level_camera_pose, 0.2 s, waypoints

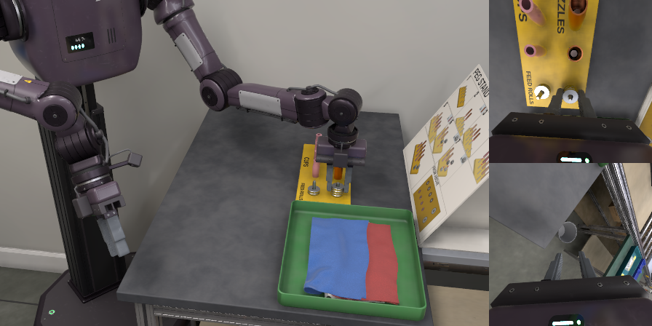R -235 661 811, 33 85 -42, 52 -53 -67, 31. L 219 738 1138, 0 100 0, 98 0 -18, 29. Base. Camera 1604, 0 51 86, 100 1 0
R441665453533585458552447433031 L555685534500600500598500482029 B500500500

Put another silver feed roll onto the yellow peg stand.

L555685534500600500598500482042
